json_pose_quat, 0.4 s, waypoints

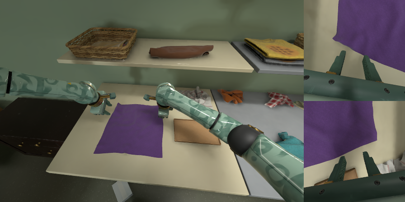R 553 -10 889, 32 1 -95, 95 1 32, 42. L 541 293 894, 37 -10 -92, -93 -5 -36, 42. Base. Head 6 46. Camera 136 8 1405, 69 7 -72, 10 -99 0
{"right": {"position": [0.553, -0.010, 0.889], "rotation": [0.113, 0.695, 0.701, 0.116], "gripper": 0.042}, "left": {"position": [0.541, 0.293, 0.894], "rotation": [0.094, -0.705, 0.682, -0.170], "gripper": 0.042}, "base": [0.000, 0.000, 0.000], "head": [0.101, 0.800]}

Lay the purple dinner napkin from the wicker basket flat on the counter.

{"right": {"position": [0.515, -0.010, 0.889], "rotation": [0.070, 0.700, 0.707, 0.072]}, "left": {"position": [0.514, 0.294, 0.894], "rotation": [0.099, -0.535, 0.831, -0.115]}}
